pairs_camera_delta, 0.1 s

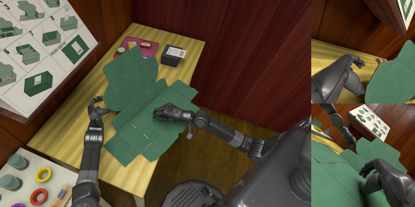R 9 71 966, -67 24 70, -67 -59 -44, 15, tips 13 31 124, 24 62 125, 6 62 125, -10 40 66, -22 39 59. L -237 -5 907, 48 -49 73, 86 40 -31, 63, tips 14 -9 124, 24 -87 126, 7 -87 125, -10 -40 66, -21 -39 60. Base. Camera 852, 4 -58 -81

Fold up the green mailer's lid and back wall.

R: position x=+0 y=+8 z=+7 rotation rx=-0.3 ry=+0.4 rz=-0.7 grip=+20 thumb thumb_x=+3 thumb_y=-19 thumb_z=+3 index index_x=+0 index_y=+0 index_z=+0 middle middle_x=+0 middle_y=+0 middle_z=+0 ring ring_x=+0 ring_y=+0 ring_z=+0 little little_x=+1 little_y=+0 little_z=+0 | L: position x=+40 y=+10 z=-30 rotation rx=-1.8 ry=-0.4 rz=+3.3 grip=+2 thumb thumb_x=+4 thumb_y=+2 thumb_z=+0 index index_x=+0 index_y=-1 index_z=-1 ring ring_x=+0 ring_y=+0 ring_z=-1 little little_x=+0 little_y=+0 little_z=+0 | base forward=+0 left=+0 turn_left=+0.0
